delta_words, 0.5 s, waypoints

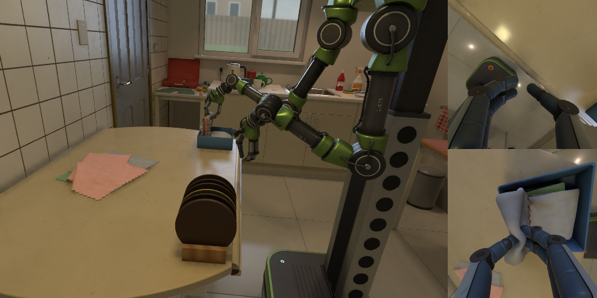R -46 404 1539, -21 98 3, 97 21 -13, 0, tips 0 -11 145, 12 5 147, -12 5 147. L 106 408 981, -7 99 11, -56 -13 82, 14, tips 0 16 145, 12 -15 147, -12 -15 147. Base. Camera 1342, 2 36 93, 100 -6 0

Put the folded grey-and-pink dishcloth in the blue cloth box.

R right 18 down 8 away 2 tipright 1t500526486i500479488m500479489 L right 0 tipaway 0 open 1t500500500i500500500m500500500 B499500500
